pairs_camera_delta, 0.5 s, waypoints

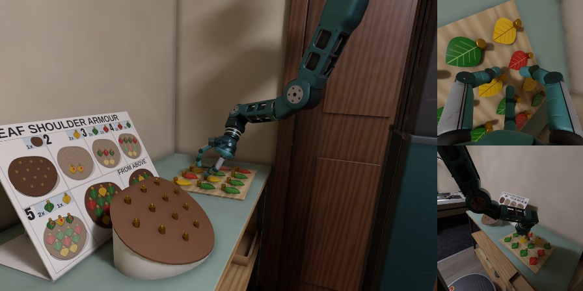R -48 89 993, -62 73 29, -19 -50 85, 40, tips 0 -28 153, 25 14 152, -25 14 153. Base. Camera 356, 5 -97 -22

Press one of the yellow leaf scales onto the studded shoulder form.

position x=-1 y=+18 z=+3 rotation rx=-0.2 ry=-0.4 rz=-0.4 grip=-19 thumb thumb_x=+0 thumb_y=+10 thumb_z=+0 index index_x=-7 index_y=-4 index_z=+0 middle middle_x=+9 middle_y=-6 middle_z=+0 | base forward=+0 left=+0 turn_left=+0.0
